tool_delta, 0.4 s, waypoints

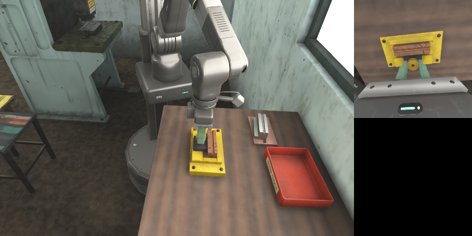R 75 495 504, 0 100 0, -9 0 -100, 29. Camera 568, 0 65 76, 100 0 0

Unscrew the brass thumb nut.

R500500499500500397471
